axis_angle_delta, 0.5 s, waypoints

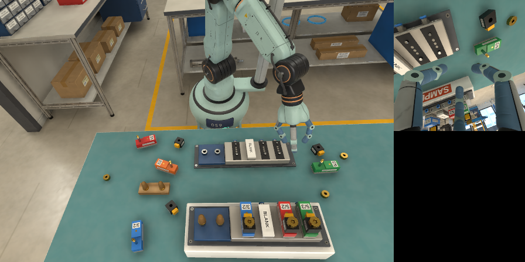R 382 238 128, 33 18 -93, 65 67 36, 54, tips 0 -35 147, 30 17 147, -30 18 146. Base. Camera 857 -22 758, -65 -8 -76, -3 100 -8

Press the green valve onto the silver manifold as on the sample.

position: 2.9 9.8 -0.3; rotation: 0.08 0.45 -0.89 35.6; gripper: 5.5; thumb: 0.0 0.0 0.0; index: 0.0 0.0 0.0; middle: 0.0 0.0 0.1
base: 0.0 0.0 0.0
